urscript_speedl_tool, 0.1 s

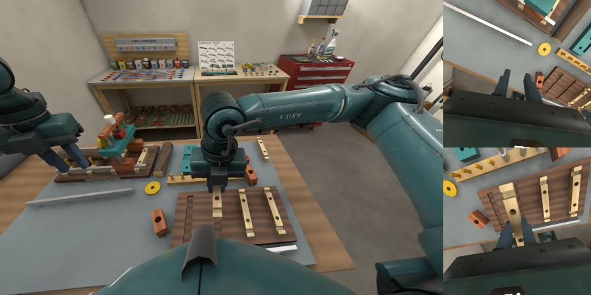R -12 329 210, -6 100 2, 100 6 5, 20. L -354 269 232, 0 100 0, 94 0 33, 30. Base. Camera 511, 0 67 74, 100 0 0

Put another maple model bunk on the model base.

speedl(in_tool([-0.009, 0.015, 0.221, 0.00, 0.00, 0.00]), a=5) # right
rq_move(233) # right
speedl(in_tool([0.000, 0.000, 0.000, 0.00, 0.00, 0.00]), a=5) # left
rq_move(186) # left
set_base([0.000, 0.000, 0.00])
